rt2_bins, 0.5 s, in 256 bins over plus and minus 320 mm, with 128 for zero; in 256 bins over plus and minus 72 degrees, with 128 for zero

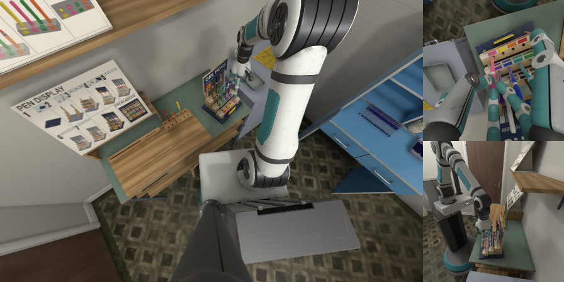R 585 -34 1070, 0 0 -100, 59 81 0, 6, tips 0 -10 146, 90 -29 145, 6 8 147, -7 10 146, -91 -29 145. Base. Camera -1 181 1706, 36 -4 -93, -11 -99 0

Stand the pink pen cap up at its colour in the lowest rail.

0 128 129 127 128 128 127 255 128 128 128 128 128 128 128 128 128 128 128 128 128 128 128 128 128 128
